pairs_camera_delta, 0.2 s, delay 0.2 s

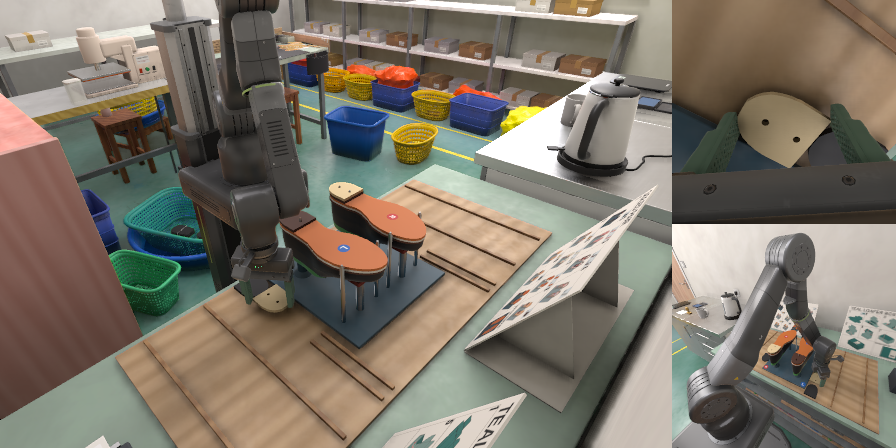R -137 155 872, 4 82 56, -99 -4 14, 78. Base. Camera 650, -3 -83 -56

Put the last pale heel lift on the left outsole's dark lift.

position x=-2 y=-81 z=-52 rotation rx=+0.2 ry=+4.0 rz=+2.7 grip=-3 | base forward=+0 left=+0 turn_left=+0.0
